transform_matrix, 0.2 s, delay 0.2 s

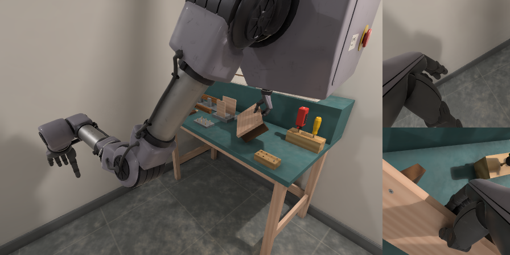R 384 -592 151, 51 36 -78, -64 -45 -62, 11, tips 11 33 122, 21 59 124, 5 59 125, -12 60 120, -31 62 108. L 592 423 207, 0 0 -100, -100 0 0, 96, tips 15 12 123, 26 -105 124, 5 -106 125, -16 -106 122, -40 -102 103. Base. Camera -154 488 669, 65 -60 -47, -70 -72 -4
right matrix: 0.578 -0.639 0.506 0.384 -0.816 -0.454 0.359 -0.592 0.000 -0.621 -0.784 0.151; gripper: 0.011; thumb: 0.011 0.033 0.122; index: 0.021 0.059 0.124; middle: 0.005 0.059 0.125; ring: -0.012 0.060 0.120; little: -0.031 0.062 0.108
left matrix: 0.000 -1.000 -0.001 0.592 -1.000 0.000 -0.003 0.423 0.003 0.001 -1.000 0.207; gripper: 0.096; thumb: 0.015 0.012 0.123; index: 0.026 -0.105 0.124; middle: 0.005 -0.106 0.125; ring: -0.016 -0.106 0.122; little: -0.040 -0.102 0.103
base: 0.000 0.000 0.000

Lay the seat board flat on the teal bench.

right matrix: 0.581 -0.530 0.618 0.357 -0.814 -0.375 0.443 -0.607 -0.003 -0.760 -0.650 0.112; gripper: 0.000; thumb: 0.023 0.079 0.093; index: 0.020 0.032 0.111; middle: 0.005 0.044 0.118; ring: -0.011 0.055 0.119
left matrix: 0.000 -1.000 0.000 0.592 -1.000 0.000 0.000 0.425 0.000 0.000 -1.000 0.209
base: 0.000 0.000 0.001
